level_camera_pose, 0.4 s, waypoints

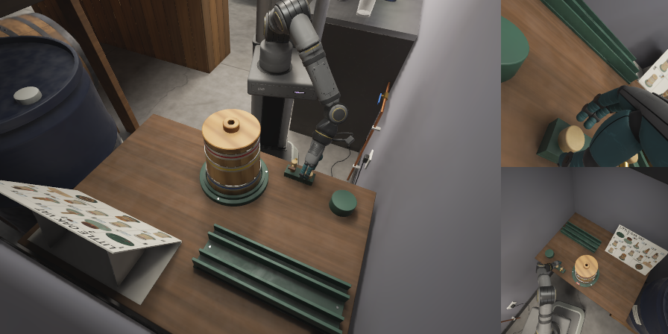R 215 732 567, 0 100 0, -64 0 -77, 41, tips 13 13 105, 20 66 105, 6 66 105. Base. Camera 1557, 1 78 63, 100 -2 0
R554683392500600500436500423041t500500500i500500500m500500500 B500500500

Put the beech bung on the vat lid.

R554685392500600500436500423028t500506500i500493500m500493500
